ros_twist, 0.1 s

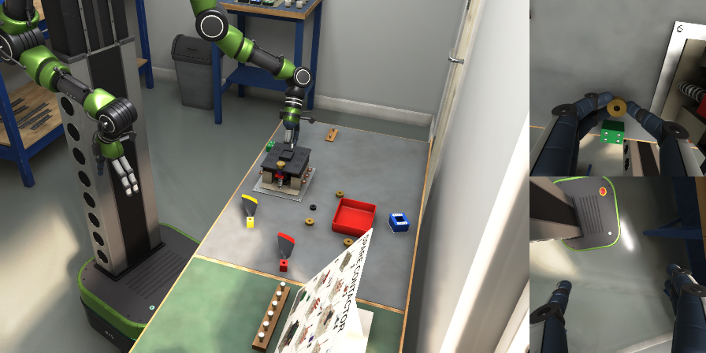R 176 -200 889, 4 -1 -100, 100 -5 4, 126, tips 0 -75 146, 12 74 147, -12 74 147. L 371 399 791, -2 4 -100, 33 -94 -4, 16, tips 0 18 144, 12 -15 146, -12 -15 146. Base. Camera 1186 -874 1732, -48 66 -58, 80 60 2

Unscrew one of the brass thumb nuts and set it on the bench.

right_twist: {linear: {x: 0.000, y: 0.000, z: 0.000}, angular: {x: 0.00, y: 0.00, z: 0.00}}
right_gripper: {position: 0.126}
right_thumb: {thumb_x: 0.000, thumb_y: 0.000, thumb_z: 0.000}
right_index: {index_x: 0.000, index_y: 0.000, index_z: 0.000}
right_middle: {middle_x: 0.000, middle_y: 0.000, middle_z: 0.000}
left_twist: {linear: {x: -0.002, y: 0.003, z: -0.044}, angular: {x: 0.00, y: 0.00, z: 0.00}}
left_gripper: {position: 0.001}
left_thumb: {thumb_x: 0.000, thumb_y: 0.019, thumb_z: 0.007}
left_index: {index_x: 0.000, index_y: -0.017, index_z: 0.009}
left_middle: {middle_x: 0.000, middle_y: -0.016, middle_z: 0.009}
cmd_vel: {linear: {x: 0.000, y: 0.000}, angular: {z: 0.00}}
